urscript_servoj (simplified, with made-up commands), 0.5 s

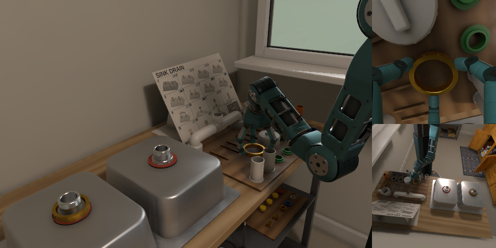R joints 60 6 115 -21 -86 -152, 233 -343 43, 0 0 -100, 5 100 0, 70, tips 0 -43 153, 37 21 152, -38 22 152. Torso joints 612. Base. Camera 431 532 553, 3 -90 -43, -100 -2 -4
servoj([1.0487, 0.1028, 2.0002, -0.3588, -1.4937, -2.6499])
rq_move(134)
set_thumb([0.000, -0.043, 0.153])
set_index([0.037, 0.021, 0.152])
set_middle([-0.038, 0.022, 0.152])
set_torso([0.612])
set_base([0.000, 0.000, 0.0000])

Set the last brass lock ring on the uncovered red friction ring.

servoj([0.8726, 0.2289, 2.1909, -0.3509, -1.7886, -2.7738])
rq_move(159)
set_thumb([0.000, -0.029, 0.150])
set_index([0.019, 0.012, 0.148])
set_middle([-0.021, 0.012, 0.148])
set_base([0.000, 0.000, -0.0002])
